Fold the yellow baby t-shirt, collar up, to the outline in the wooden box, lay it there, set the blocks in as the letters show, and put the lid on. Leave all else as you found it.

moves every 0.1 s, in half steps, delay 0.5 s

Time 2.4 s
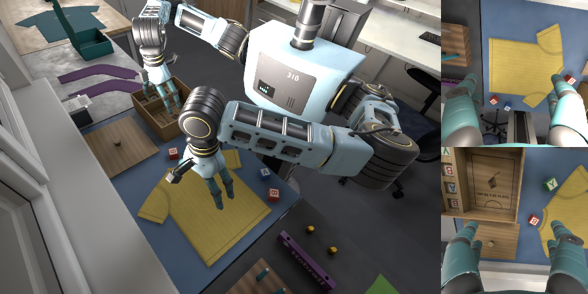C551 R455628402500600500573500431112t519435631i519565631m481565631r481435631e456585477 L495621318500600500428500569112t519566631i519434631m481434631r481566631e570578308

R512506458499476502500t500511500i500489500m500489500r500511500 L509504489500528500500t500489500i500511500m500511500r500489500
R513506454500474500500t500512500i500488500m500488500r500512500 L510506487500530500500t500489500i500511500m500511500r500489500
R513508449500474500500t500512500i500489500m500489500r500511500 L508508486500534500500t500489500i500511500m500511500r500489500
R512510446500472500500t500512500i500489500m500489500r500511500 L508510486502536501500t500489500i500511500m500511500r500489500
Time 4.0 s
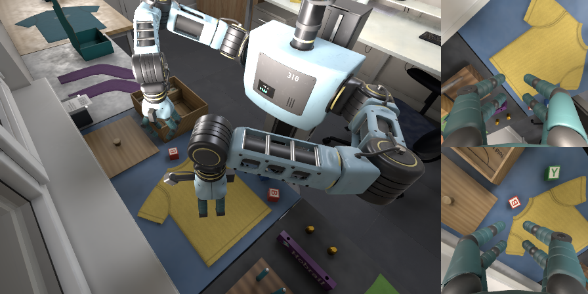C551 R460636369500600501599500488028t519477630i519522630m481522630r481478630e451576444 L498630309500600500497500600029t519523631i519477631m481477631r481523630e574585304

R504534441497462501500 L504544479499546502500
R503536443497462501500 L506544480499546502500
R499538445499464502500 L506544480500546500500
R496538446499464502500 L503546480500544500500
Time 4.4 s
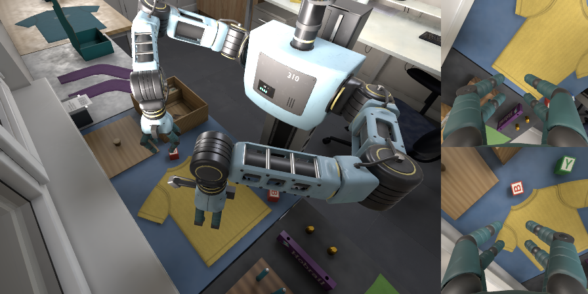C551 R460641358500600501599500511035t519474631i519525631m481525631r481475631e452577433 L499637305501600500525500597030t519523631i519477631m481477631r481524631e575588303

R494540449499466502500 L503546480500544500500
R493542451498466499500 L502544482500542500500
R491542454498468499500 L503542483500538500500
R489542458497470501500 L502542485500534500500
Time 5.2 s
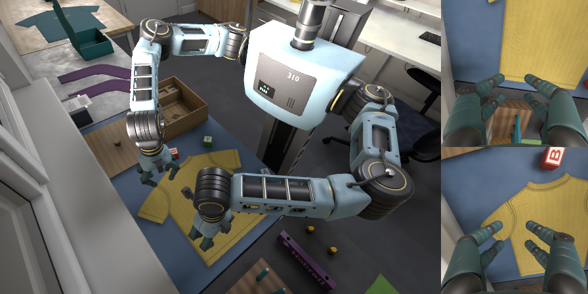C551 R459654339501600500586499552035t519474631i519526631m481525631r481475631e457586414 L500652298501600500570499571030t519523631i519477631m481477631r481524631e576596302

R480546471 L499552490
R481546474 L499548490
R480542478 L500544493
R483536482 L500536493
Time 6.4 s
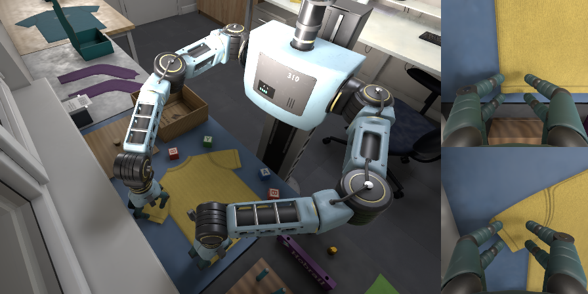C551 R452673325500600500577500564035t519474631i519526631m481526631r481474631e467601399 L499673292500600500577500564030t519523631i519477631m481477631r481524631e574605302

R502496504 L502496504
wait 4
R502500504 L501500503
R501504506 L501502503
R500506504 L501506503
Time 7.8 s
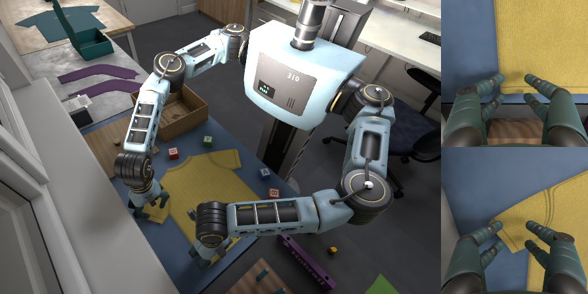C551 R451673326500600500577500564035t519474631i519526631m481526631r481474631e466601399 L499673292500600500577500564030t519523631i519477631m481477631r481524631e574605302

R500510504 L499510502
R501508503 L502508501
R501506503 L502506501
hold
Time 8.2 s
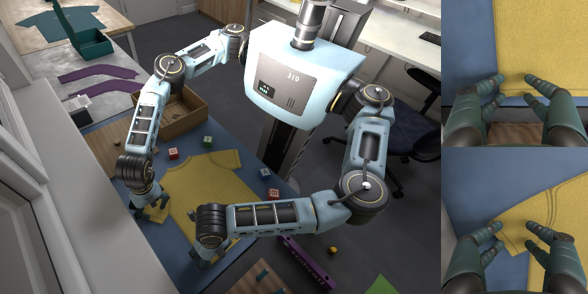C551 R451676326500600500577500564035t519474631i519526631m481526631r481474631e466602399 L499676293500600500577500564030t519523631i519477631m481477631r481524631e574606303

hold
Rt500506499i500496500m500496500r500504500 Lt500496501i500505500m500505500r500495500
hold
Rt500505500i500496500m500496500r500504500 Lt500496500
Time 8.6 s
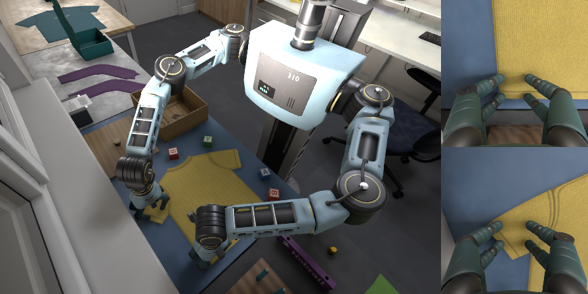C551 R451677326500600500577500564035t519474631i519525631m481525631r481474631e467603399 L499677293500600500577500564030t519523631i519477631m481477631r481523631e574607303

Rt500504500i500496500m500496500r500504500 Lt500495500i500505500m500505500r500495500
Rt500504500i500496500m500496500r500504500 Lt500495500i500505500r500495500
Rt500505500i500496500m500496500r500504500 Lt500495500m500504500
Rt500504500i500496500m500496500r500504500 Lt500495500i500505500m500504500r500496500
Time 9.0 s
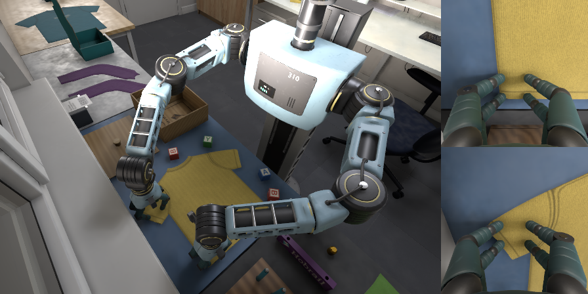C551 R451677326500600500577500564032t519477631i519524631m481524631r481476631e467603399 L499677293500600500577500564027t519521631i519479631m481479631r481522631e573607303

Rt500504500i500496500m500496500r500504500 Lt500495500i500505500m500504500r500496500
Rt500504500i500496500m500496500 Lt500495500m500504500r500496500
Rt500504500i500501500m500501500r500499500 Lt500495500i500505500m500504500r500496500
Rt500504500 Lt500495500i500505500m500504500r500496500
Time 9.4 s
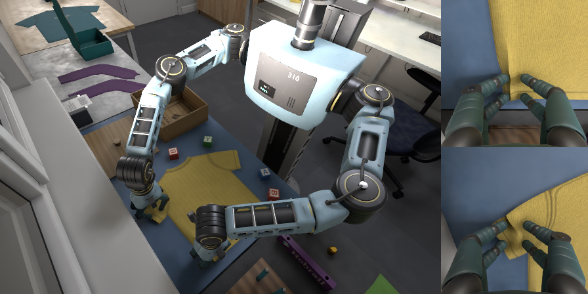C551 R451677326500600500577500564021t519483631i519520631m481520631r481480631e467603399 L499677293500600500577500564015t519515631i519484631m481484631r481516631e573607303

Rt500504500 Lt500495500i500505500m500505500r500496500
Rt500504501r500498501 Lt500495500i500506500m500505500r500496500
Rt500504501i500502501 Lt500499500i500506499m500505500r500501500
Rt500505500 Li500502499m500505500
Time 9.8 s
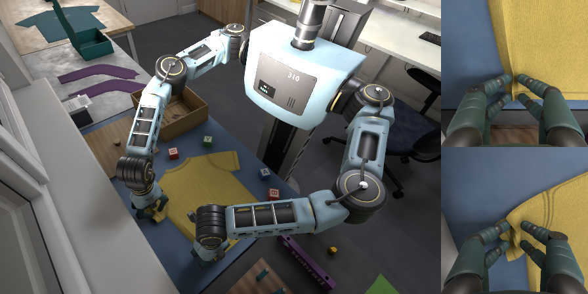C551 R451677326500600500577500564013t519488631i519517631m481516631r481483630e467603399 L499677293500600500577500564005t519510631i519489631m481488631r481513631e573607303

Rt500506500 Lm500506499
Rt500506499 Lm500506499
Rt500501499i500498500m500499500r500501500 Lt500498499i500503499m500503499
Rt500503498i500492498m500493498r500507498 Lt500495498i500508497m500506497r500494498
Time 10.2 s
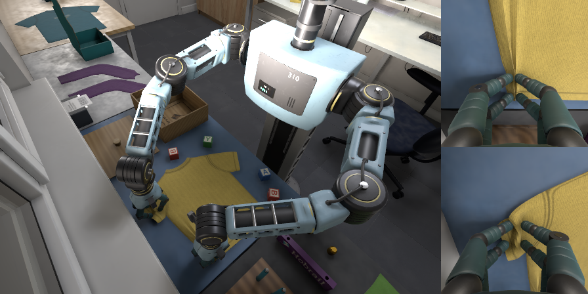C551 R451677326500600500577500564010t519492631i519518630m481518631r481483630e467603399 L499677293500600500577500564001t519508632i519490632m481491631r481510631e574607303

Rt500506496i500488496m500488496r500512496 Lt500492496i500513494m500511494r500489496
Rt500507497i500488496m500488496r500512496 Lt500491496i500515493m500513493r500487495
Lr500488495
Rr500504499
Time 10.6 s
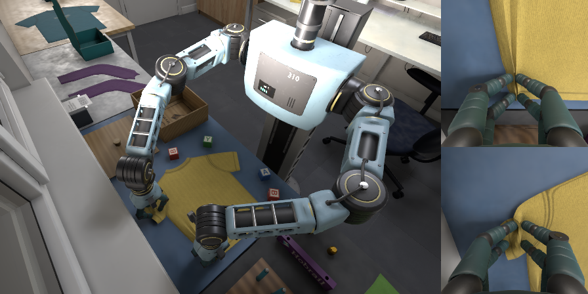C551 R451677326500600500577500564004t519498631i519518631m481518631r481483631e467603399 L499677293500600500577500564002t519508632i519490632m481495632r481512631e574607303

hold
Ri500489496
Rt500507497r500505498
hold
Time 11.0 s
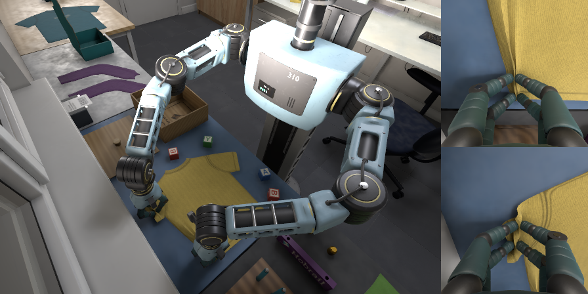C551 R451677326500600500577500564001t518499630i519516630m481510628r481492628e467603399 L499677292500600500577500564000t518507631i519491632m481495631r481511630e574607303

hold
hold
Ri500488496
R502500501
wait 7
R502496504499500502500t500509496i500485495m500492497r500508497 L503502502t500489495i500518492m500515492r500485494
R502492504t500515491i500476488m500482491r500517491 L503500502499500502500t500483491i500527485m500524485r500476487
R504484505496500502500t500519488i500470484m500477487r500522487 L502498504t500479488i500532480m500529480r500471483
R506480506495500504500m500477487r500523487 L502496504498500503500i500532479m500530479
R509474508495498504500 L504494505497500505500r500471482e508490495
R511472512497500505500 L507492504494500506500
R515470514496500507500i500470483 L507490504494500506500
R518470516496500507500r500523486 L507490507494500506500
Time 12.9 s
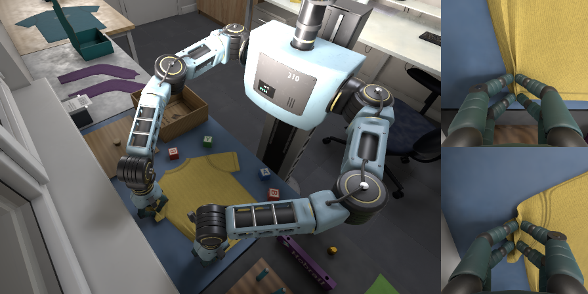C551 R451676326499600500577501564000t518499630i519515630m481509628r481492628e466602400 L499677293499600500577501564000t518507631i519491631m481495631r481511630e574607303

R520470517494500506500 L507490507495500508500
R523470519493500507500e485466524 L507490507495500508500
R527472521491500511500 L509490508491500511500
R530474524488500516500 L511492509486500515500
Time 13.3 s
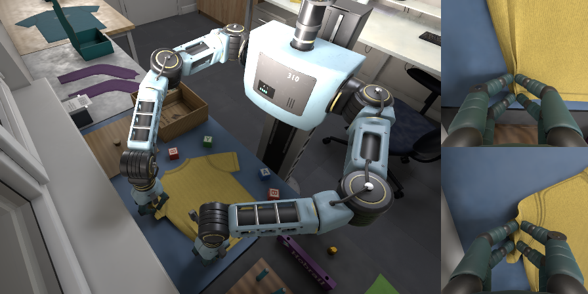C551 R452673327497600497577504564000t518499630i519515630m481509628r481492628e463599402 L499676293497600498577503564000t518507631i519491631m481495631r481510630e576606302

R532476527485500517500 L513492510484500518500
R535478531485500517500 L513492513486500519500
R538480531486500515500 L513492513487500518500
R539482532488500516500 L514492511488500516500
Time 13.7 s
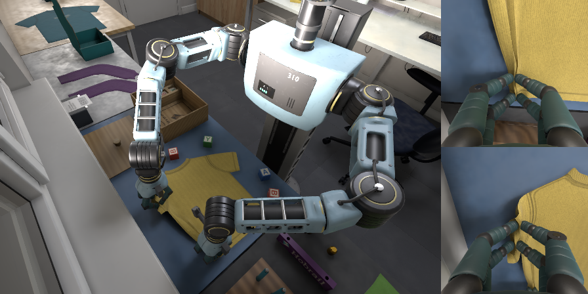C551 R456667329492599493576511564000t518499630i519515630m481509628r481492629e459592408 L500674294492600494577510564000t518507631i519491631m481495631r481510630e580604300

R536486529489500514500 L513494510489500514500
R534488528490500513500m500477487 L513494510490500513500
R527490524492500509500 L510496511491500511500
R522492521493500507500 L509496508492500509500
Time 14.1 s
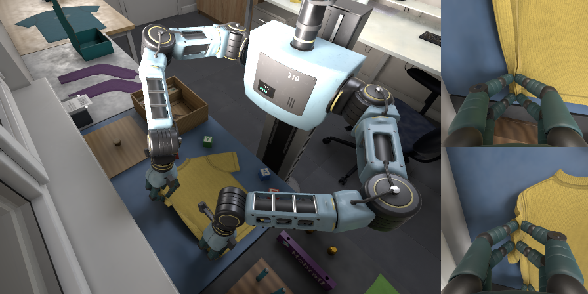C551 R460664333483598486575522562000t518499630i519515630m481509628r481492629e457587413 L502673295483598486575521562000t518507631i519491631m481495631r481510630e586603299

R515494514
hold
hold
hold
